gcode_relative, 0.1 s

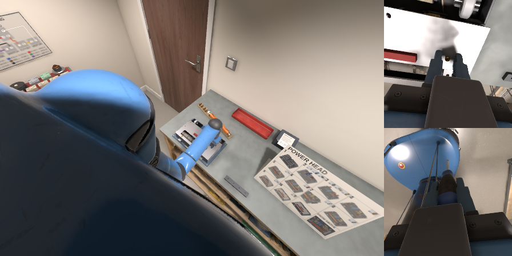R 139 -219 798, 0 0 -100, -9 -100 0, 30. L 469 252 906, 0 0 -100, 1 -100 0, 22. Base. Head 44 56. Camera 82 50 1728, 40 39 -83, 69 -72 0

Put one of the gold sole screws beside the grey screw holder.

T1 G91 G1 X0.0 Y0.0 Z0.0 A0.0 B0.0 C0.0 S0.1
T2 G91 G1 X-0.1 Y0.5 Z0.2 A0.0 B0.0 C0.0 S0.0
